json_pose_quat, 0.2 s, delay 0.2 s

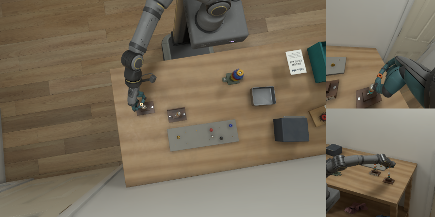R 456 -398 135, 32 32 -89, 73 -69 1, 3, tips 15 27 90, 15 49 91, 6 37 53. Base. Camera 579 -324 1011, -11 2 -99, 16 99 0
{"arm": {"position": [0.456, -0.398, 0.135], "rotation": [0.087, -0.893, -0.386, -0.216], "gripper": 0.003, "thumb": [0.015, 0.027, 0.090], "index": [0.015, 0.049, 0.091], "middle": [0.006, 0.037, 0.053]}, "base": [0.000, 0.000, 0.000]}

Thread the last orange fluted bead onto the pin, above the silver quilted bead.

{"arm": {"position": [0.459, -0.395, 0.125], "gripper": 0.000, "thumb": [0.015, 0.033, 0.088], "index": [0.016, 0.043, 0.089], "middle": [0.006, 0.038, 0.053]}}
